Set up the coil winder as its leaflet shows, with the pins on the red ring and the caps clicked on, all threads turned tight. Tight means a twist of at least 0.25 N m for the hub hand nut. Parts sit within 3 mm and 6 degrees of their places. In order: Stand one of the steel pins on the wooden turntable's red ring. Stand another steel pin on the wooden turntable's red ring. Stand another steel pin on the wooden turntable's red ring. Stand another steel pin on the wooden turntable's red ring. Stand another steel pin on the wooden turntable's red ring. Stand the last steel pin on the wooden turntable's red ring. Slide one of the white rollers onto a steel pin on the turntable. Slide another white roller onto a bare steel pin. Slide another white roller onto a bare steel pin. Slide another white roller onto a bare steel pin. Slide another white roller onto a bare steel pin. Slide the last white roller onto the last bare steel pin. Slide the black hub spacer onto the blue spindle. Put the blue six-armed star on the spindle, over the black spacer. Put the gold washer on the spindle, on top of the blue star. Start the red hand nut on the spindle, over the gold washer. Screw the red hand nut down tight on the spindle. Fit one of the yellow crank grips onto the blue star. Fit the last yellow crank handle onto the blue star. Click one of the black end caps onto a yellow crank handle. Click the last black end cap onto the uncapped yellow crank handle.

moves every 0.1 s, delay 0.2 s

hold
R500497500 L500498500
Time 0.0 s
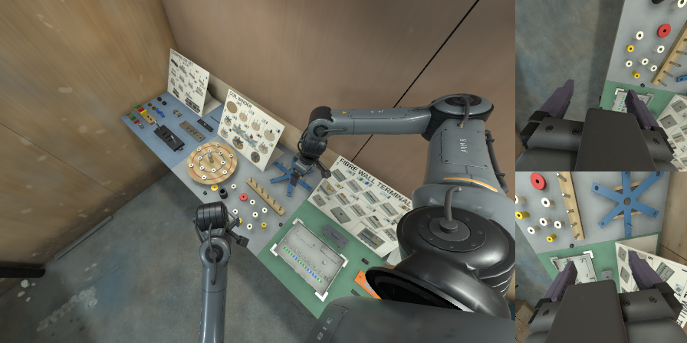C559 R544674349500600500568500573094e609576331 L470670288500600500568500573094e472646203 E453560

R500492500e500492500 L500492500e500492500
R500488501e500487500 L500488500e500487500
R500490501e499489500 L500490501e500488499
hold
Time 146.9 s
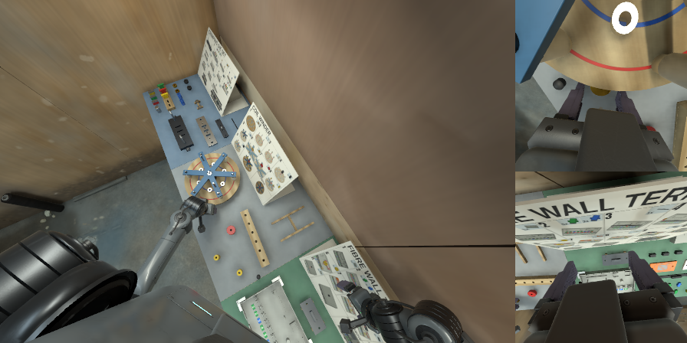C568 R582688212500600500552500415094e623586158 L442740295501599510600500496058e419644212 E529568

hold
L500500500500500500460
L500500500500500500460
L500500500500500500460
hold
L500500500500500500460
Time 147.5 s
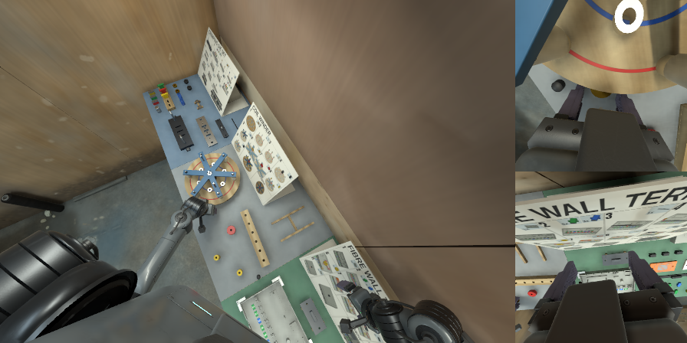C568 R582688212500600500552500415094e623586158 L442741295501599510600500496058e418644213 E529568

L500500500500500500463
hold
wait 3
L500498497
L500497493
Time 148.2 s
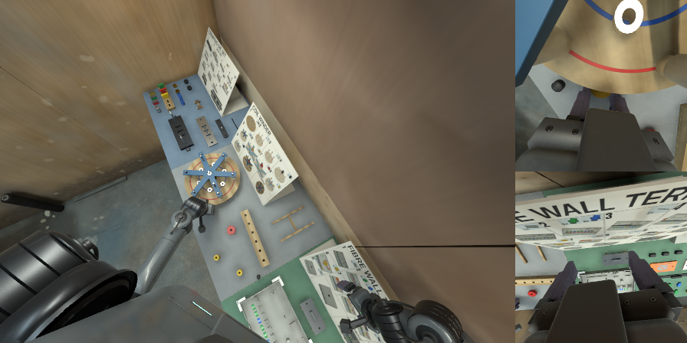C568 R582688212500600500552500415094e623586158 L442741295501599510600500496036e418644213 E529568

L500497492
L500495494
L500488497
L499480499
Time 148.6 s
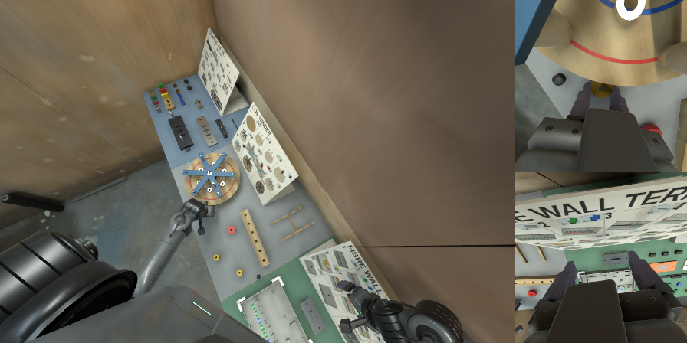C568 R582688212500600500552500415094e623586158 L442739293501599510600500496036e418643211 E529568

L499468500
L501458503
L501455511
L501456521
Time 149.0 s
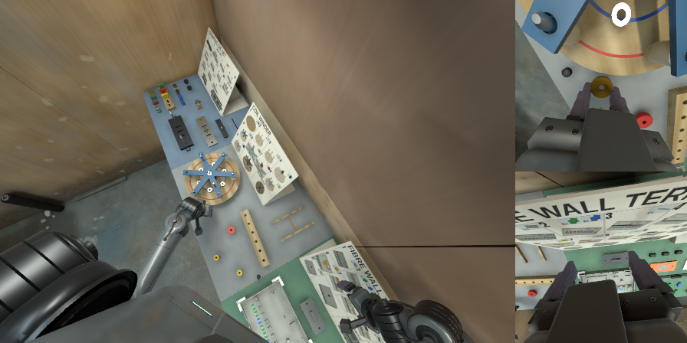C568 R582688212500600500552500415094e623586158 L442728292501599511600500496036e418641206 E529568

L502461530
L503465535
L503467538
L502468539
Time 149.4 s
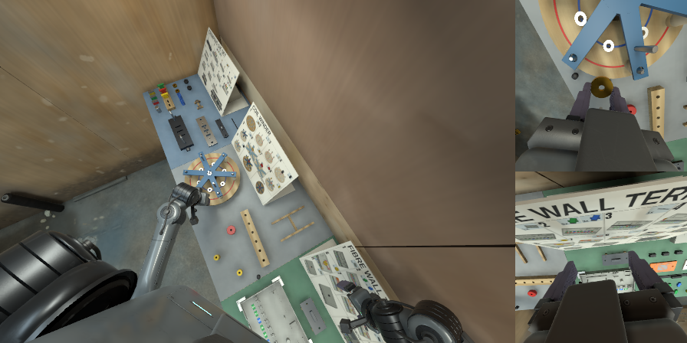C568 R582688212500600500552500415094e623586158 L442710302501599510600500496036e428643207 E529568

L502475541
L503486544
L503506542
L502521536
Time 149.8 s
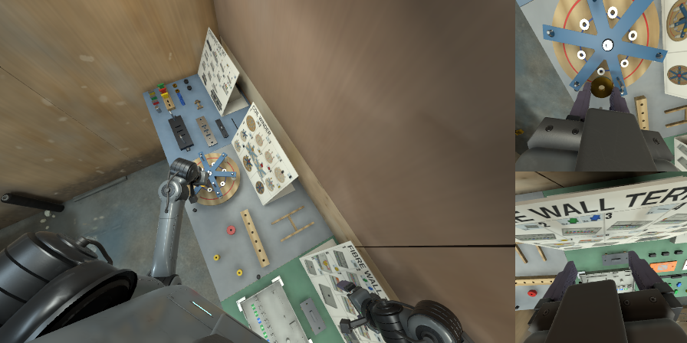C568 R582688212500600500552500415094e623586158 L444698320501599510600499496036e438649222 E529568

L501523525
L501517515
L501509507
hold
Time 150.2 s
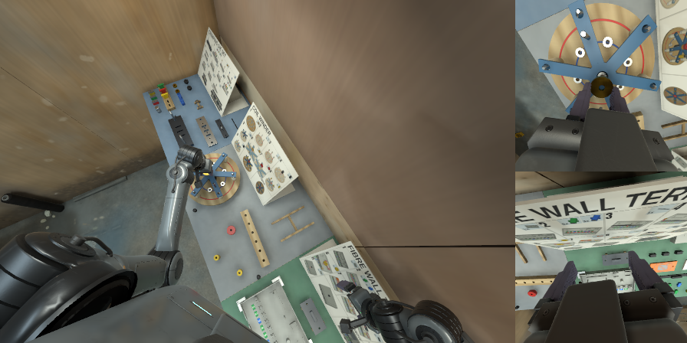C568 R582688212500600500552500415094e623586158 L444705334501599510600500496036e436651238 E529568

hold
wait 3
L500503499
L500506499
L500509499
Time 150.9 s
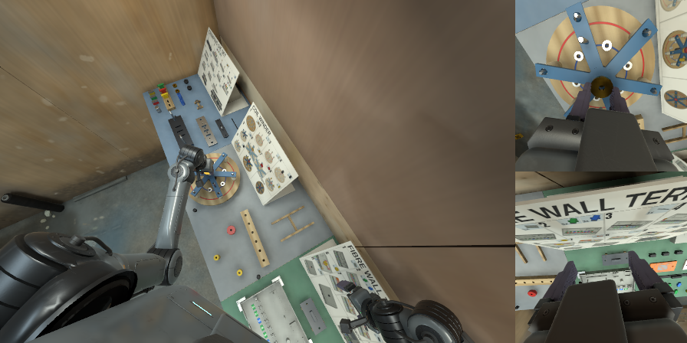C568 R582688212500600500552500415094e623586158 L444706335501599510600500496036e435651240 E529568

L500511500
L500512500
L500512499
L500507500
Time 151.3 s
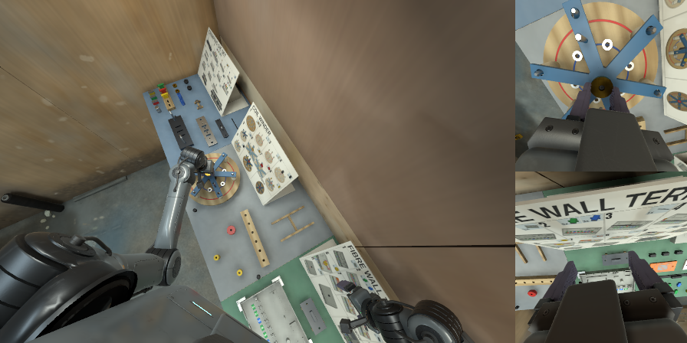C568 R582688212500600500552500415094e623586158 L444710335501599510600500496036e434651240 E529568

L500502500
L500501500
hold
L500501500500500500522
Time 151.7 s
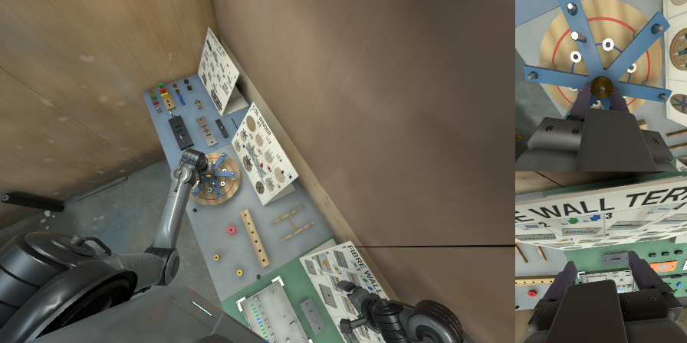C568 R582688212500600500552500415094e623586158 L444713335501599510600500496036e433651240 E529568

hold
hold
hold
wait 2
L500498500
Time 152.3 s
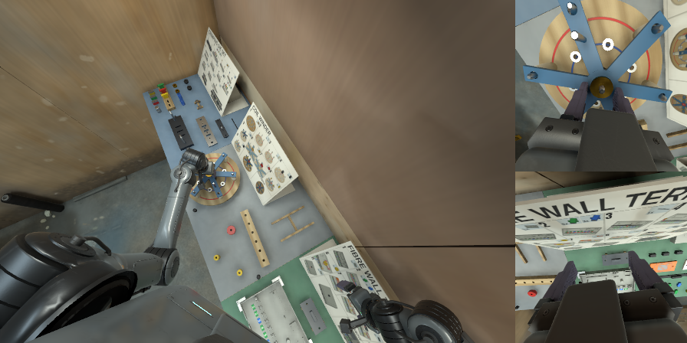C568 R582688212500600500552500415094e623586158 L444714335501599510600500496054e433651240 E529568

L500490499
L501480497500500500504
L505470490499500500500
L509465479
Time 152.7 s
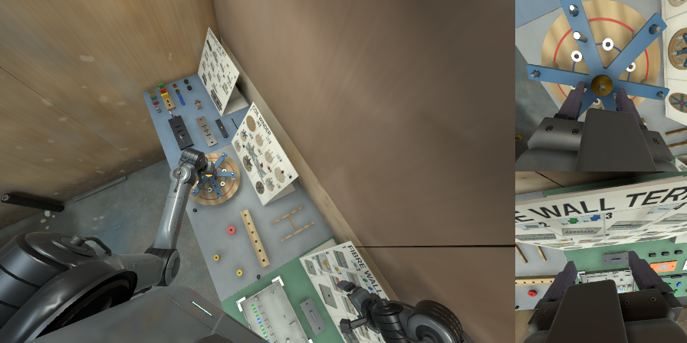C568 R582688212500600500552500415094e623586158 L444710334501599511600500496062e433651240 E529568

L514475468498500500500
L517490460
L518508458498500500500
L517522459497500500500
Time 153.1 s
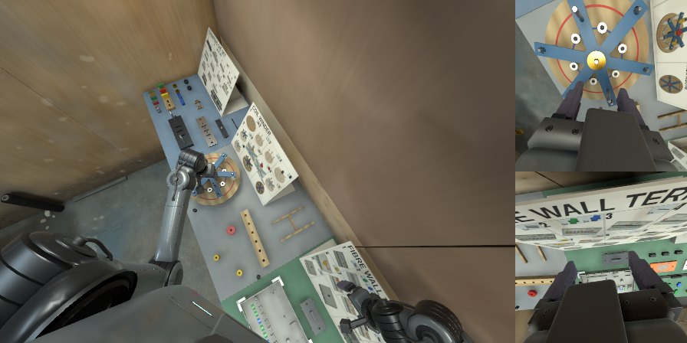C568 R582688212500600500552500415094e623586158 L449698324501600509600500496062e437650232 E529568

L517527460
L518528460498500500500
L517528459498500500500
L517527460498500500500
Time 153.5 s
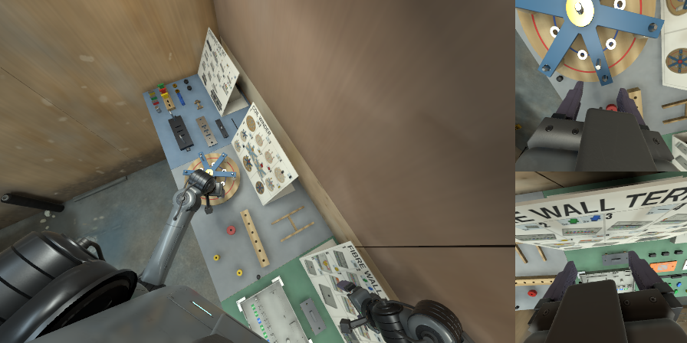C568 R582688212500600500552500415094e623586158 L457707306500600506600500496062e428647219 E529568

L517527460497500499500
L518527460
L518527460498500500500
L515525463498501500500
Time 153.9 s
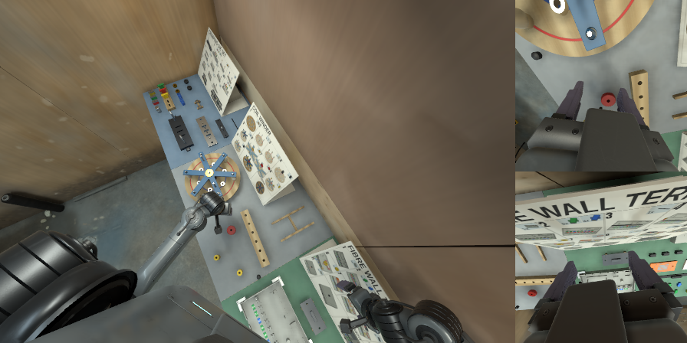C568 R582688212500600500552500415094e623586158 L465720288500600503600500496062e415644215 E529568

L513519472
L509513481499500500500
L504506491
hold
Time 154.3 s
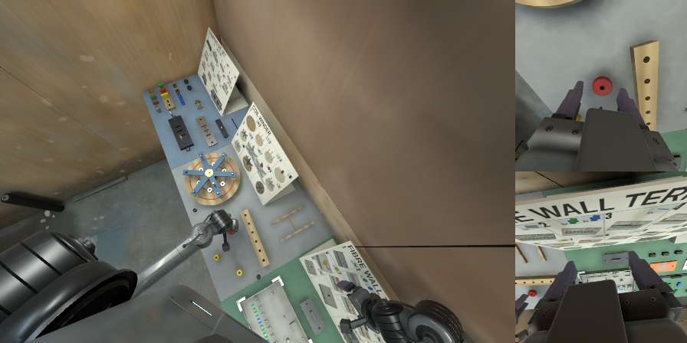C568 R582688212500600500552500415094e623586158 L471730273500600501600500495062e408642217 E529568

L500500500
hold
L500502500
L500510500e501502503
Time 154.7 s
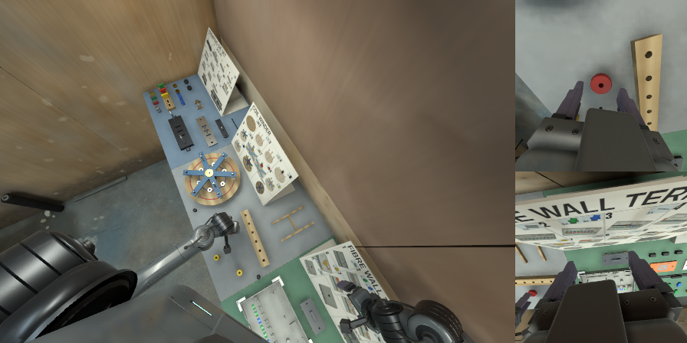C568 R582688212500600500552500415094e623586158 L472730272500600500600500495062e407642218 E529568

L500518500e503503506
L500521500e505503506
L500519499e505503504
L500511500e503502502
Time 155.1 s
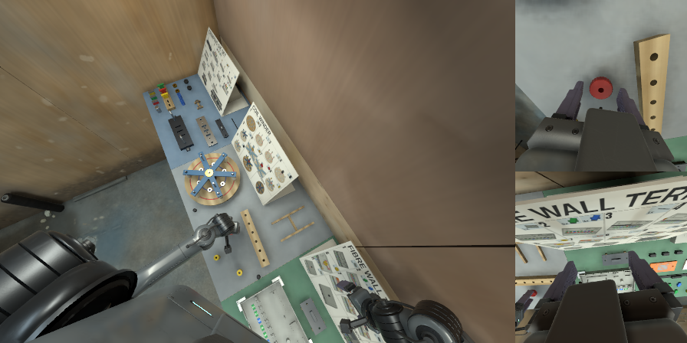C568 R582687212500600500552500415094e623586158 L472736272500600500600500495062e408643219 E529568

Le501500500
hold
L500500500500500500460
L500500500500500500460
L500500500500500500460
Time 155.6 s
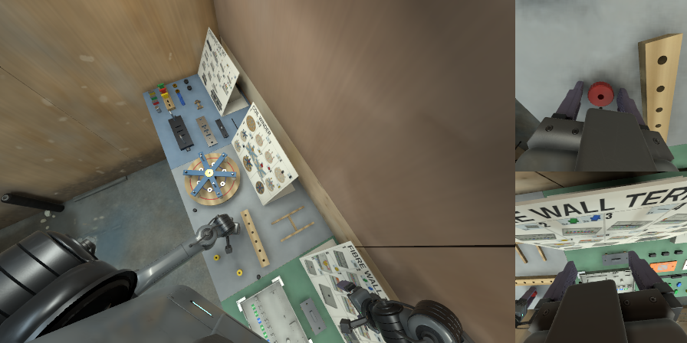C568 R582688212500600500552500415094e623586158 L472740272500600500600500495062e410644220 E529568

hold
hold
L500500500500500500460
L500500500500500500460
L500500500500500500490
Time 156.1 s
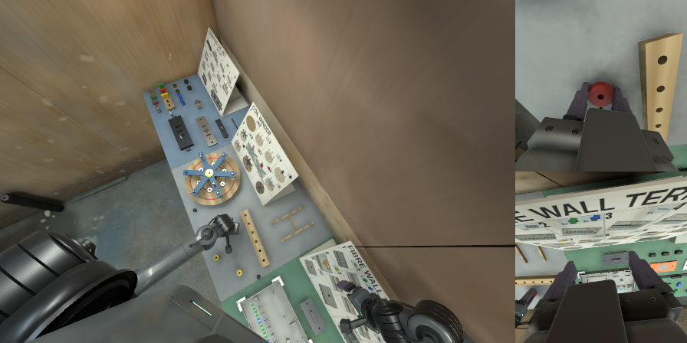C568 R582688212500600500552500415094e623586158 L472740272500600500600500495042e410644220 E529568

L500500500500500500490
L500500500500500500490
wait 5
L499490503500499500500
L497479508500497500500
L492471519500493500500
L488467530500489500500
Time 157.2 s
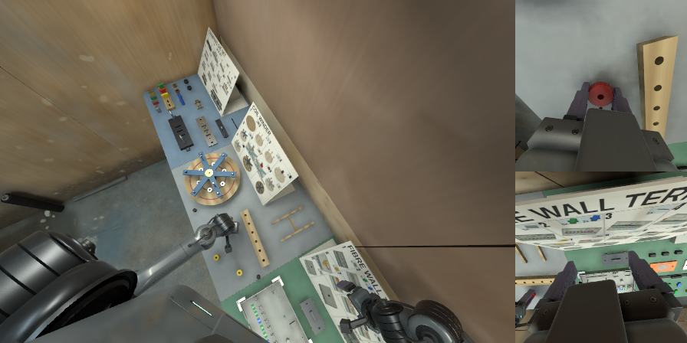C568 R582688212500600500552500415094e623586158 L471737273500600500600500497042e409644220 E529568

L486465536500487500500
L485464536500486500500
L485463536500486500500
L485463537500487501500
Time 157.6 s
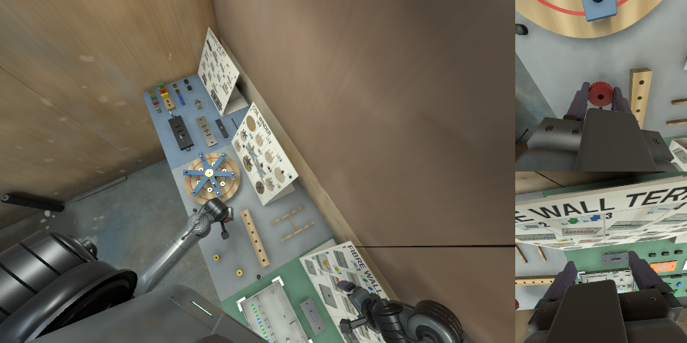C568 R582688212500600500552500415094e623586158 L466722286501600500599499513042e415644214 E529568

L485463538500487501500
L485464538500486500500
L485467538500486500500
L484471541500485501500
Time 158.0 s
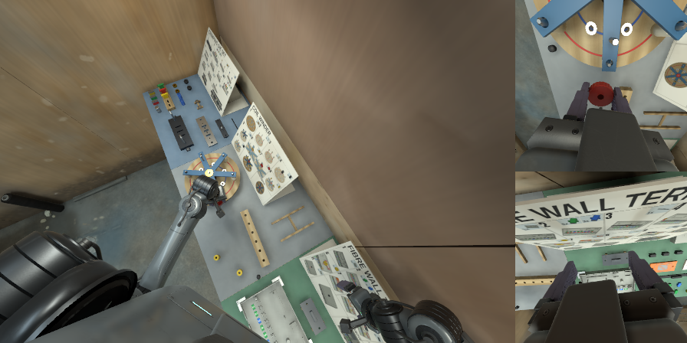C568 R582688212500600500552500415094e623586158 L459706302501600500594500534042e427646216 E529568

L481483545500484501500
L480497547500483500500
L482512544500484500500
L484523539501486501500
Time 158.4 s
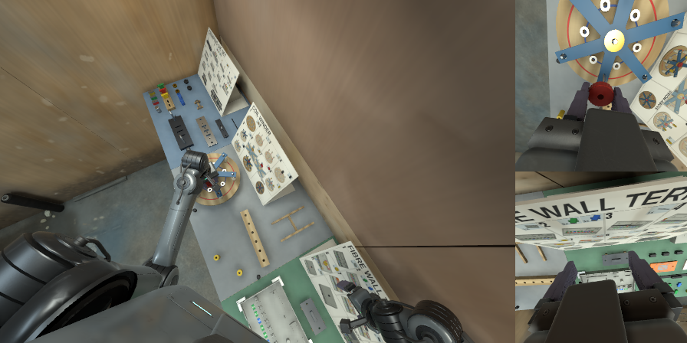C568 R582688212500600500552500415094e623586158 L451696321500600499583500555042e434650230 E529568

L488524529501490501500
L492518518501493500500
L497510508
L499503502
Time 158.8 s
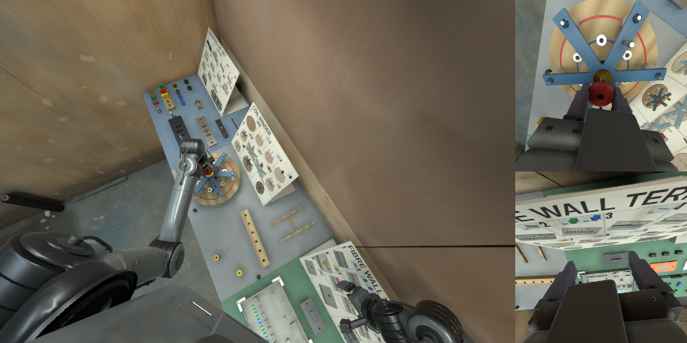C568 R582688212500600500552500415094e623586158 L445705336500600499571500570042e436651245 E529568

hold
hold
L500500499
L500501498
L500505499
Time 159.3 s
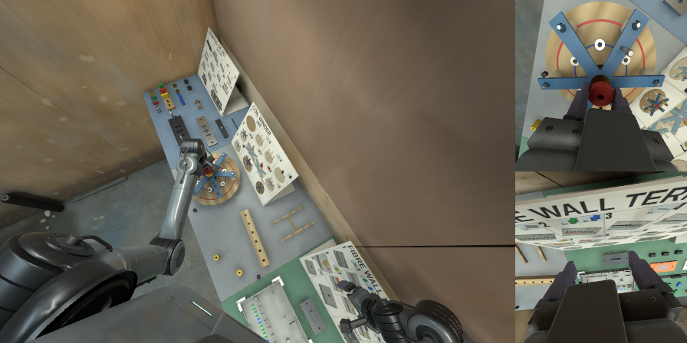C568 R582688212500600500552500415094e623586158 L444706337500600500570500571042e436650247 E529568

L500508500
L500509500
L500508500
L500505500
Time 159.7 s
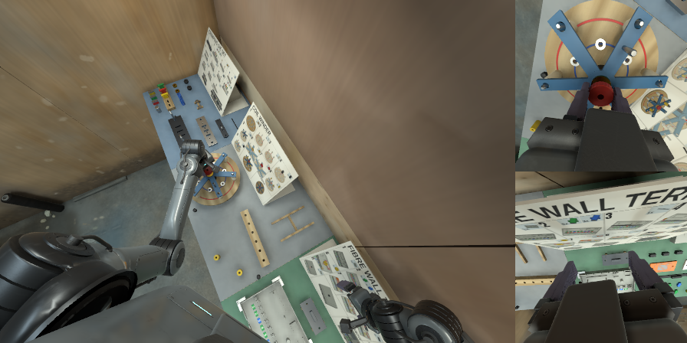C568 R582688212500600500552500415094e623586158 L444708337500600500570500571042e436650246 E529568

hold
hold
R493500503502497499460 L500502500500523500500
R486500507504493498460 L500503500500546500500
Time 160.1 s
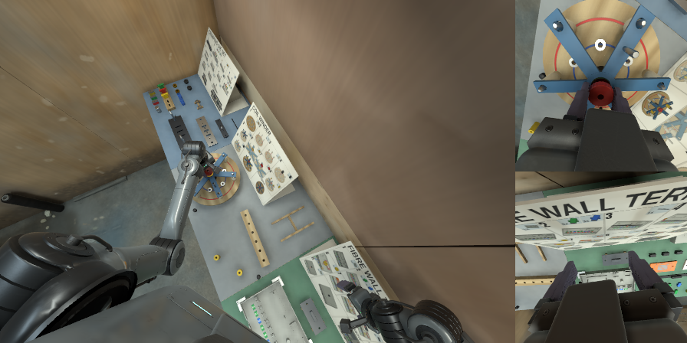C568 R582688212500600500552500415094e623586158 L444710337500600500570500571042e436650247 E529568

R477500511507489498460 L500503500500553500500
R471500514509486497500 L500503500500554500500
R467500515510485496460 L500503499500555500500
R466500516510484496473 L500503499500555500500
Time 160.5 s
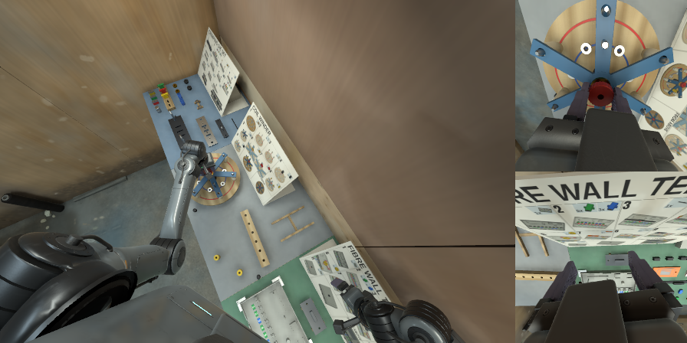C568 R576688215502600506560504420087e622589160 L445710337500600500597500525042e437650247 E529568

R467500516510484497500 L500503499500555500500
R467500516510485497500 L500503499500554500500
R470500514509487497500 L500503499500548500500
R474499512508488497500 L500503499500541500500
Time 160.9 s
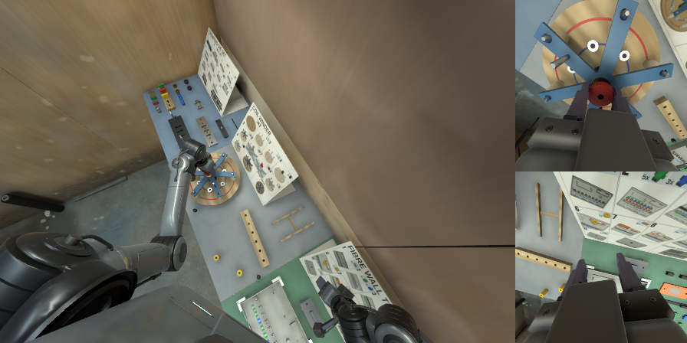C568 R562688222504597522578511438054e620597162 L445710337500600500584500445042e437650249 E529568

R477498512507489497500e495511500 L500503499500538500500
R478499511507490498500e495514505 L500503499500537500500e497499511
R479499512507490498500 L500503499500536500500
R479499511507489497500 L500503499500537500500
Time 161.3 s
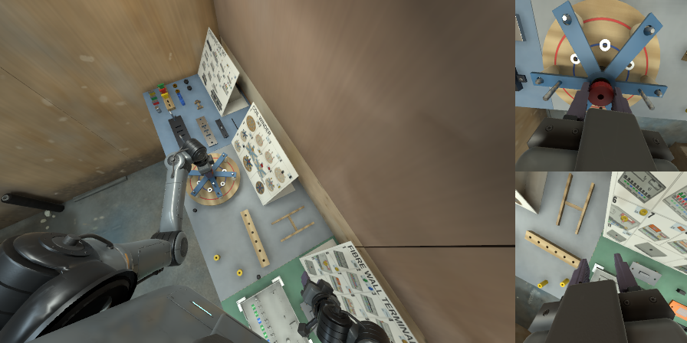C568 R549688228503594534588513455046e617603161 L445710337500600500533500406042e438650252 E529568

R474499513509487497500e481534512 L500503499500543500500
R470500515510485496500e474539512 L500503499500550500500e494499506
R468500515510485495500e474536515 L500503499500554500500e495500501
R467500516511484496500 L500503499500555500500e495500498
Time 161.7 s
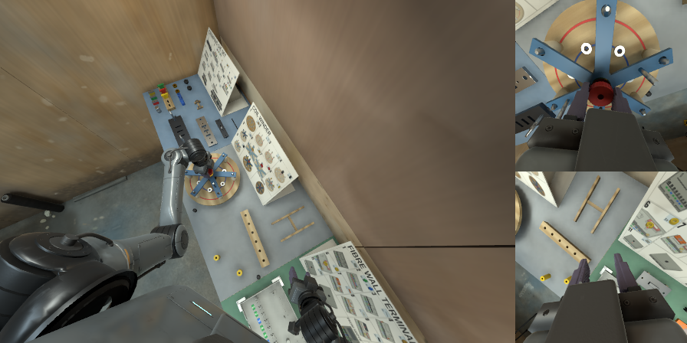C568 R538687233499590544595514473046e612614166 L445710337500600500475500403042e438649257 E529568

R466500517511484496500 L500503499500555500500e496501499
R465499517510485496500 L500503499500551500512e496501500
R463499517510485496500 L500503499500532500500
R462501520510484496500 L500503499500508500500
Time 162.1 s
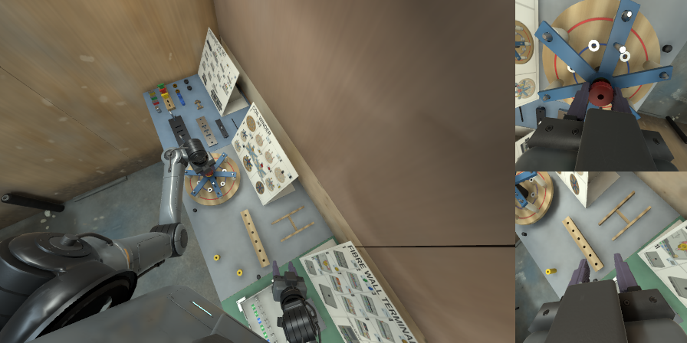C568 R524687239493582557599510498046e601627173 L445710337500600500412500452042e437649257 E529568

R460505526509485497500e483513526 L500503499500481500500
R459508533508487498500e483512532 L499501500501460500500
R460510537506489499500e481511533 L500499501501451500500
R464513539505492500500e480509532 L501499500500449500500
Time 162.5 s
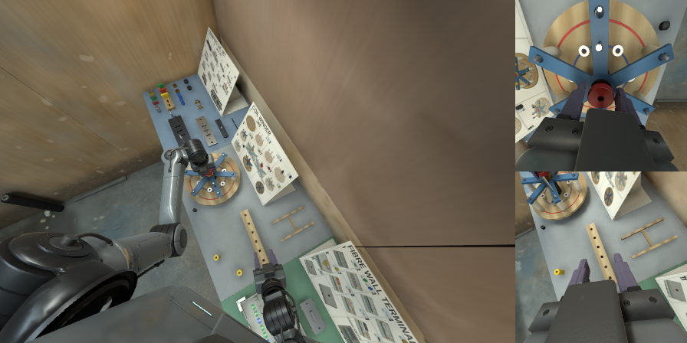C568 R507688249483574565597503522046e593635182 L445711336500600499406500466054e436649256 E529568

R467515541503494501500 L501500500500449500500
R468516542502495501500 L500500501500450500500
R469516543501496501500 L499500500500450500500
R469516543501496501500e471506526 L500499500500450500500
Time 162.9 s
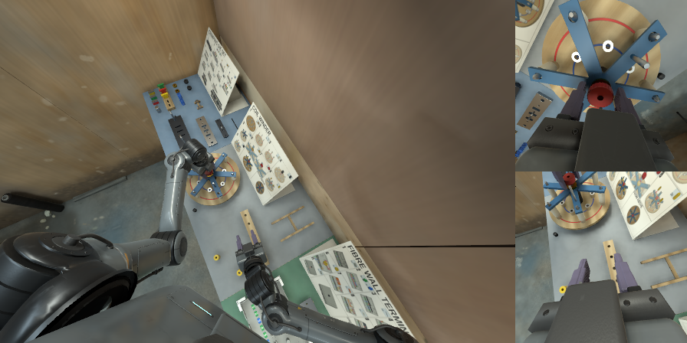C568 R490694266475569568594500535046e583640196 L445710337500600500457500410054e437650251 E529568

R470517542501496501500e470504527 L500500500500450500500
R470516542501496501500e467503525 L500500500500450500500
R470516541501496501500e464501524 L500500500500450500500
R471516539501497502500e463498524 L500500500500450500500
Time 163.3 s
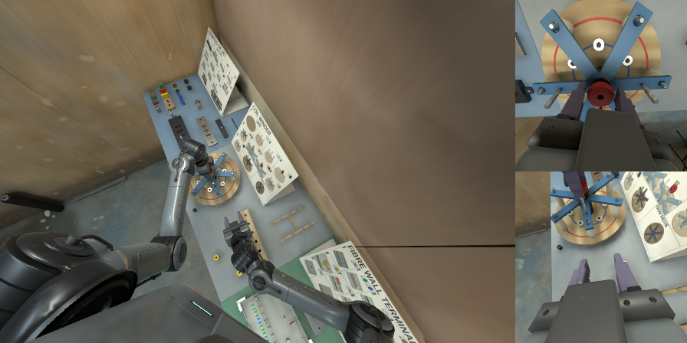C568 R476701285470566568591499541046e569643207 L445710337500600500532499405054e437650248 E529568

R478513531501498501500 L500500500500450501500
R486509521501498501500 L500500500500449501500
R494505510 L500500499500449500500
L501500500500450500500
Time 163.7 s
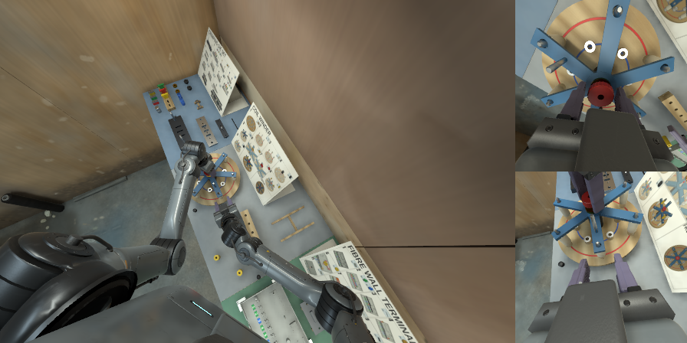C568 R463707302466564568589499545046e553642217 L444710337500600500589500455054e436650247 E529568

L500501500500450500500
L500500500500450500500
L500500500500450500500
L500500500500450500500
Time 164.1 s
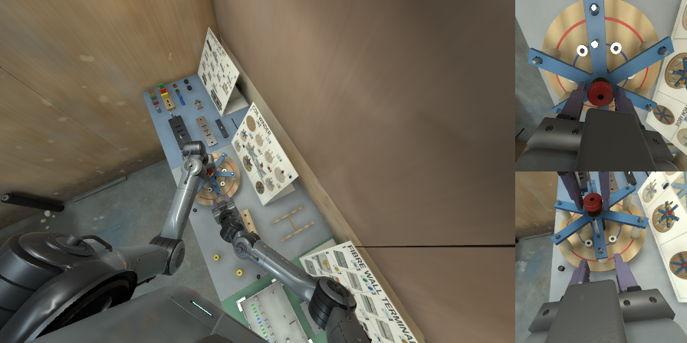C568 R462709304464564568589500546046e551642219 L444710337500600500595500531054e436650247 E529568

L500500500500450500500
L500500500500450500500
L500500500500450500500
L500500500500450500500
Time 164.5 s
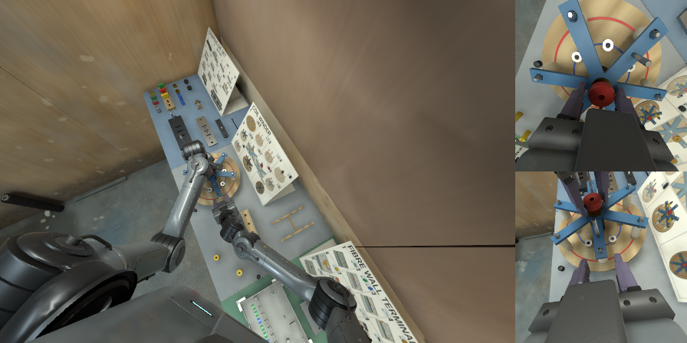C568 R462709304464564568589500546046e551642219 L444710336500600500546500589054e436650250 E529568

L500499501500450500500
L500499500500450500500
L500500500500449500500
R500500500 L500501500499450500500e500499507
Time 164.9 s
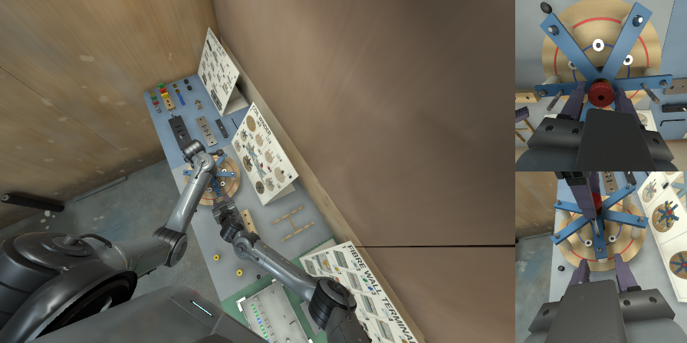C568 R462709304464564568589500546046e551642219 L444710337500600500470500596054e437650254 E529568

L500500500499450500500e497500502
L499500499500453501500e497500500
L500500500500471500500
L500500500500490500500
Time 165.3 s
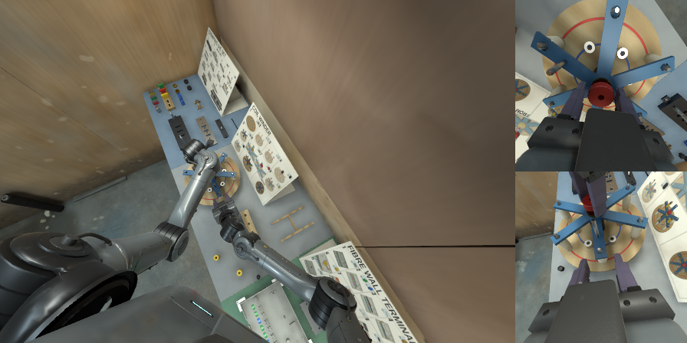C568 R462709304464564568589500546046e551642219 L444710336500600500412500547054e437649257 E529568

hold
L500500500500501500460
L501500500500501500460
L500500501500500500460
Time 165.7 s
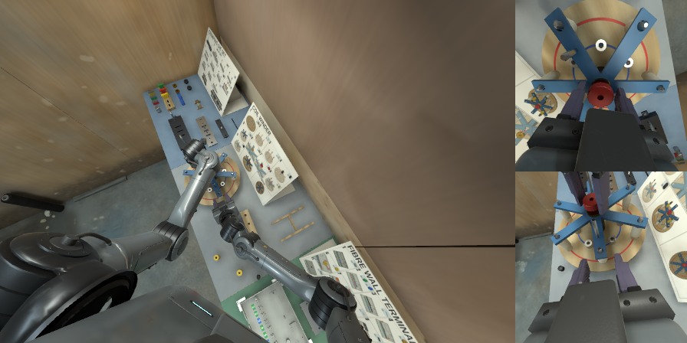C568 R462709304464564568589500546046e551642219 L444710336500600500403500522054e437649257 E529568

hold
L500500500
L501500499500500500460
L500500500500500500490
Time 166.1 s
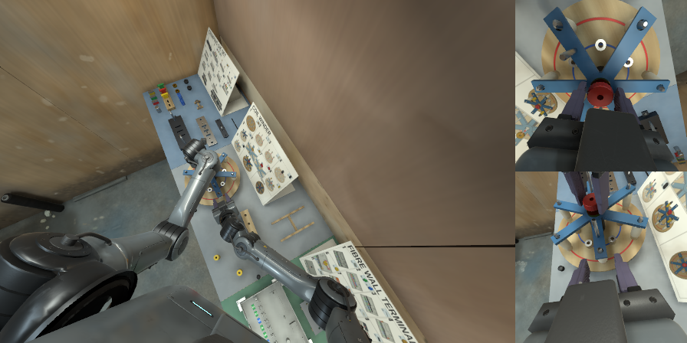C568 R462709304464564568589500546046e551642219 L444710337500600500403500523045e437649257 E529568

L500500500500500500490
L500500500500500500490
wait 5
Re501498504
Re504495510
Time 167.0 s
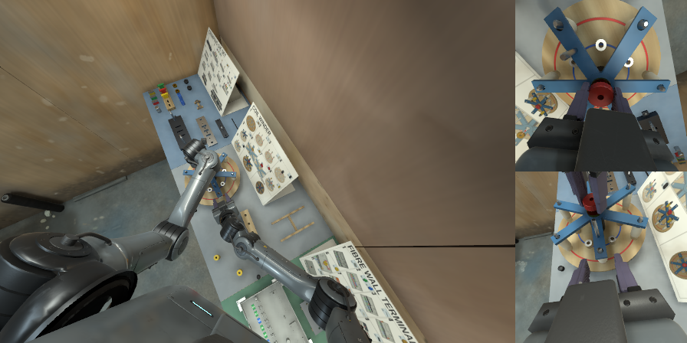C568 R462709304464564568589500546046e551642219 L444710337500600500403500523042e437649257 E529568

Re505493513
R499502503 L500500500500510500500
R497506507 L500500500500532500500
R494510510 L500500500500548500500
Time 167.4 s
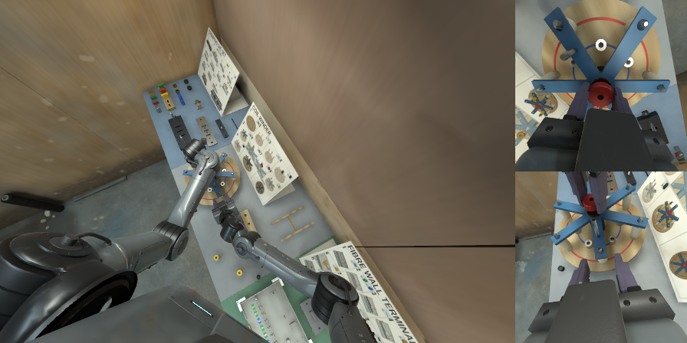C568 R462709304464564568589500546046e552640222 L444710337500600500403500525042e437649257 E529568

R494511512 L500500500500552500500
R494512511 L500500500500553500500
R495511511 L500500500500554500500
R496507509 L500500500500553500500
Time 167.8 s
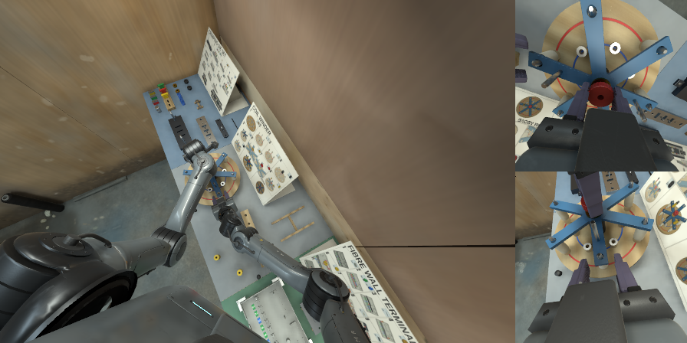C568 R459713309464564568589500546046e547639224 L444710337500600500442500582042e436650253 E529568

R499503504 L501500499500553500500
L501500499500553500500
R500500500 L501500499500553500500
R500500500500500499460 L501500499500553500500
